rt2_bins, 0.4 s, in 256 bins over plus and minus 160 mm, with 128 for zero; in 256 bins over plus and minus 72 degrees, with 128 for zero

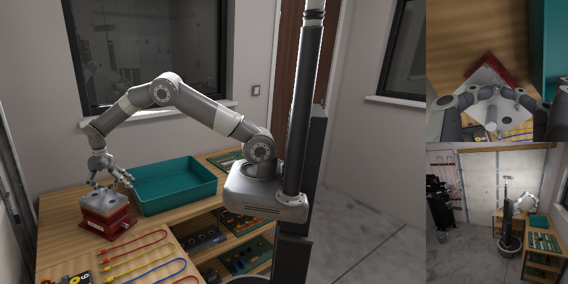R 734 39 155, 0 0 -100, -85 -53 0, 13, tips 0 -20 158, 30 122 160, 0 17 160, -30 113 166. Base. Camera 9 858 753, 24 -90 -35, -97 -25 0

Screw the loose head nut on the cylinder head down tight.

0 128 127 128 128 128 197 250 128 132 128 128 128 128 128 124 128 128 133 124 128 128 128
